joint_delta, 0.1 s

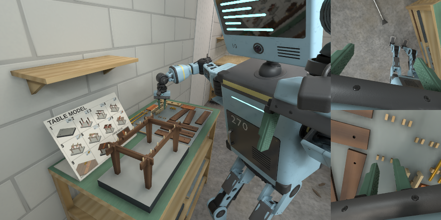R joints 92 114 -88 110 -88 76 -70, 231 -617 110, 0 1 -100, 91 -40 0, 26. L joints 150 55 -94 98 120 -115 49, 400 318 438, 0 0 -100, 0 -100 0, 110. Torso joints 469. Base. Camera 662 416 621, -37 -83 -43, -92 40 1

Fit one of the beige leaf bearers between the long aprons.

R504502457417506469502500 L496500498501499502499500 T502
